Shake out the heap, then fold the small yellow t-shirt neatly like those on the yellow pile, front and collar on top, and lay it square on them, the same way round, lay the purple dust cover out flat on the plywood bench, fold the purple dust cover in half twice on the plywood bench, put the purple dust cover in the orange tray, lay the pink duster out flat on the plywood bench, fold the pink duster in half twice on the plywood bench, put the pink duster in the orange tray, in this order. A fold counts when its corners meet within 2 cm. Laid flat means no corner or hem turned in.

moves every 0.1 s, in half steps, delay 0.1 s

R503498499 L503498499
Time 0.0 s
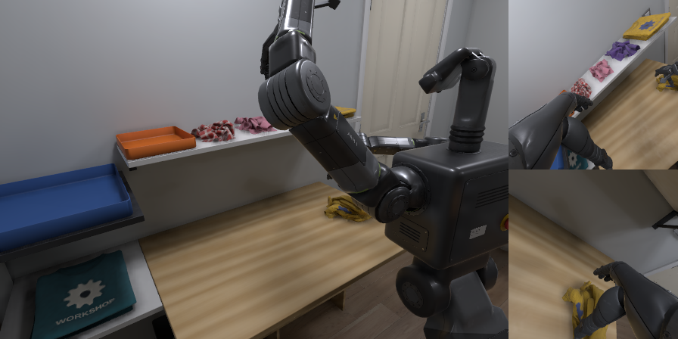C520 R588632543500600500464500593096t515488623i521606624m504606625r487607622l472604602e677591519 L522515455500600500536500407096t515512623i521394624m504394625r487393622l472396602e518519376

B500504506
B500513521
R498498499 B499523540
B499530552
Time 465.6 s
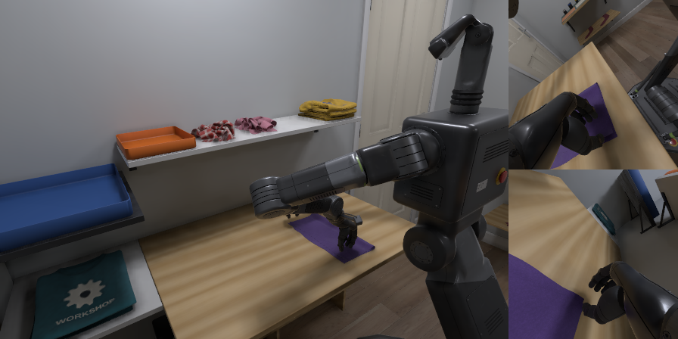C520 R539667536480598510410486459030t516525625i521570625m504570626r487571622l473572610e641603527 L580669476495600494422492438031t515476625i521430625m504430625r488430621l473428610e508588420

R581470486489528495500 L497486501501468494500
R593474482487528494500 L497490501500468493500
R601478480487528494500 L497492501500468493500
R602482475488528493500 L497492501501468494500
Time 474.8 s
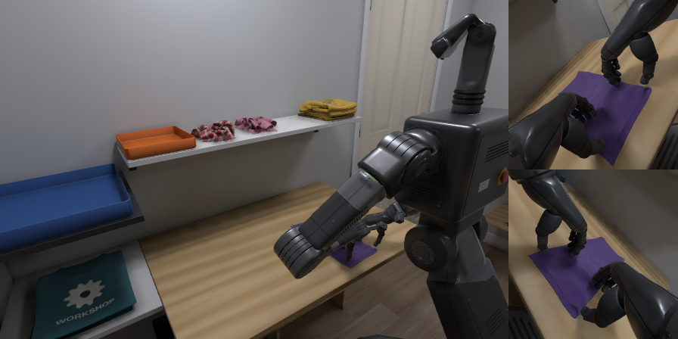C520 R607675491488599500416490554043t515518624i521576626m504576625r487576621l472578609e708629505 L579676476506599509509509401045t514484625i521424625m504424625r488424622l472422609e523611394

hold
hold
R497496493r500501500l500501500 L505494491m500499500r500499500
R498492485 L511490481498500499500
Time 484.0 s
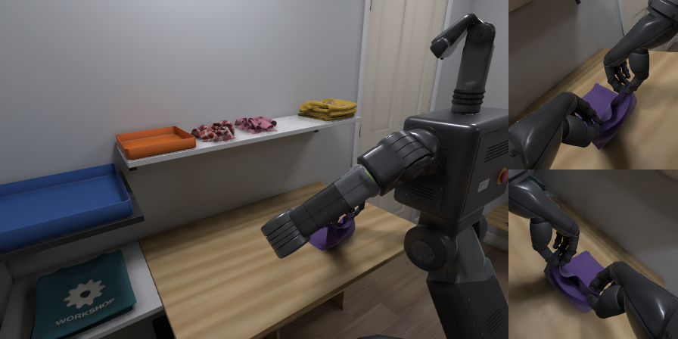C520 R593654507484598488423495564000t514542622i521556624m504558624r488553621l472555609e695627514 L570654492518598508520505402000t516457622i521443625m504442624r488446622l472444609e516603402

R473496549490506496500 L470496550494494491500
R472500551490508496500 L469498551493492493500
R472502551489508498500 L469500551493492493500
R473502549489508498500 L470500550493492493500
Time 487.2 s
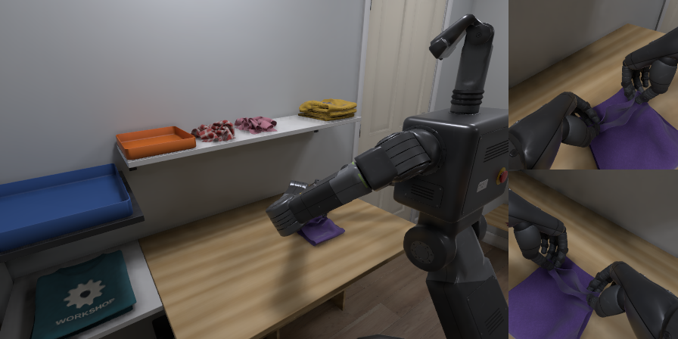C520 R573671539488594467436518574000t516542622i522555625m505557625r488551621l472554609e673623522 L549671526535594496536482408000t516457622i521443625m504442624r488446622l472444609e520607430

R494504513499500497500 L491504515496502502500
R494502513499500497500 L491506515
R494502513 L492504516
R494502510501500498500 L492506514499500502500
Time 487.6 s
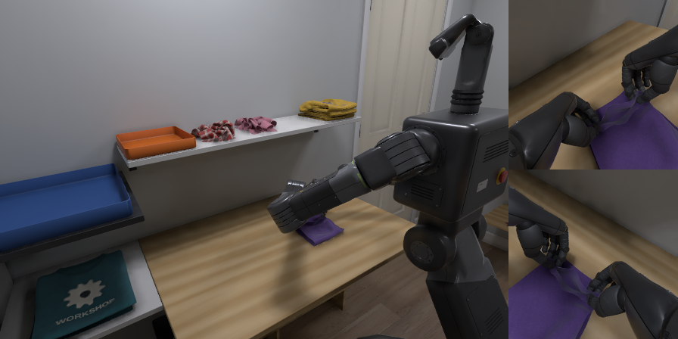C520 R572672542490594466436520574000t515542622i522555625m504556625r488551621l473553609e670622522 L547672529534594493535480408000t516457622i521443625m504442624r488446622l472444609e521607434

R496502510501500498500 L493502512498500503500
R498500508 L495502509
R500500504501500498500
hold
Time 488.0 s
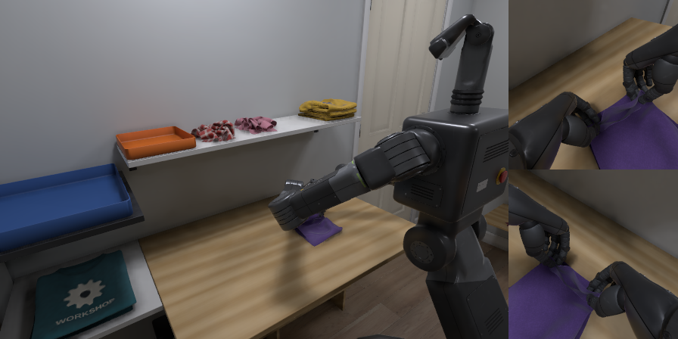C520 R570673544492594467436521574000t515542622i522555625m504556625r488551621l473553609e668621523 L545673531533594492535480409000t516457622i521443625m504442624r488446622l472444609e522607437

L502496501
hold
hold
hold
R500500500499498497500 L498502503496502500500
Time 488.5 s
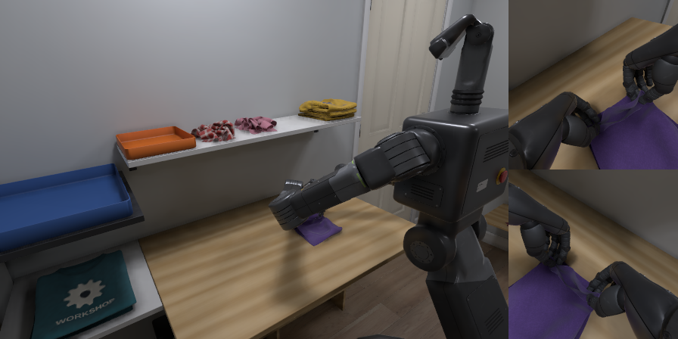C520 R570673544492594467436521574000t515542622i522555625m504556625r488551621l473553609e667621523 L545674532533594492535480409000t516457622i521443625m504442624r488446622l472444609e522607437

R498502503499498495500t501511496 L496504507492502502500t501491496
R497502505499498495500t501504498i499497498m500500499r500505501l499505501 L496502510493502503500t500497499i499503499m500499500r500496500l500496500
R498500508500498496500t500491501i499507500m500508500r500512501l499511501 L496500510495502504500t499510501i499494500m500493500r500491500l500492500
R498498508503498499500t500482502i499514500m500513500r500515500l499514500 L496496510501500505500t499519503i500488501m500489501r500486500l500486500
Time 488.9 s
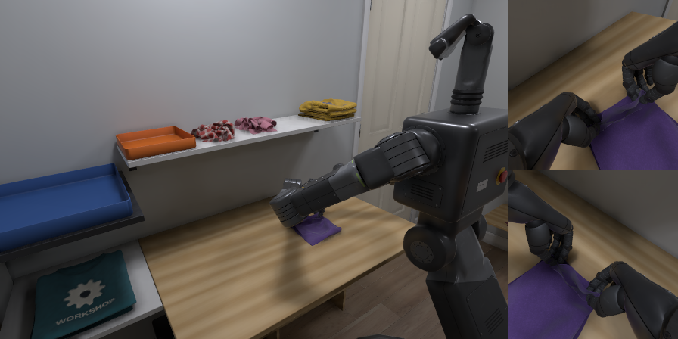C520 R570674545496594466436523573000t515542622i522556625m504557625r487553622l472555610e665620523 L544675533531594488534476409000t516457622i521443625m504441624r488444622l472442609e523606440

R499496506505500503500t499480502i500515500m500513500l500514499 L499494506505500508500t499520502i500487501m500490501r500491500
R500496504507500504500t499487501i500509500m500507500r500509499e507496504 L499496502506502506500r500492500l500491500
R501496503509498505500t500495500r500506500l501506500 L499496502507502504500t500505500i500497500
R501494503509496505500 L499496502507502504500
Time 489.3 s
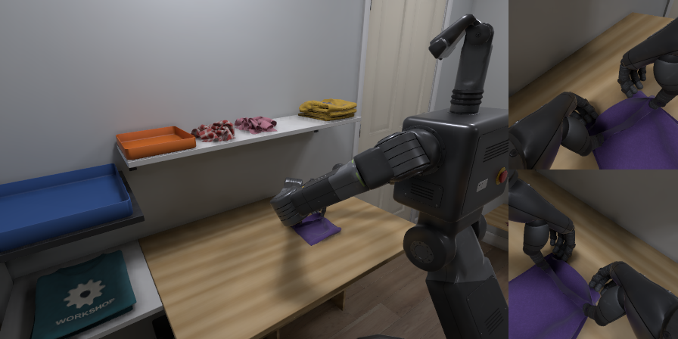C520 R569674547494595470435520574032t515523624i521570625m504570625r487568621l472571609e665619524 L543674535528596490534480408032t515477624i521430626m504430625r488431622l472428609e524606441

R502496501507496504500 L499496502509502505500
R501496503507498504500 L500496500509502505500
R502496501506498506500 L502496501508502502500
R501496498506498506500 L503496499508504502500
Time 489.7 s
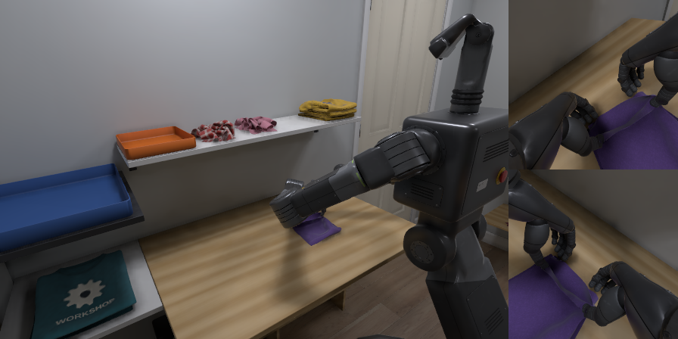C520 R569673548492596474433514573033t515523624i521570625m504570625r487571622l473573610e666619524 L543674535524597495534486407032t515477624i521430626m504430625r488429622l472427609e523607439

R503496499507498504500 L501496498507504504500
R503498499505498503500
L501496498502500501500
hold
